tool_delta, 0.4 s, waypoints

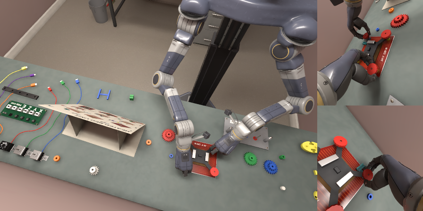R 156 873 138, 0 100 1, 12 1 -99, 35, tips 15 21 124, 24 71 126, 6 71 125, -10 41 58, -21 41 52. L 330 874 225, 1 100 0, 81 0 59, 35, tips 15 -21 124, 24 -71 125, 7 -71 125, -10 -41 58, -21 -41 52. Base. Camera 921, 3 88 47, 100 -3 0

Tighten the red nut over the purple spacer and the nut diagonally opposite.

R500502500499500584486t502517496i499491498m500491497r499501499l500500500 L500500500500500584485t501484496i499509498m500509497r500499499l500500500 B500499500
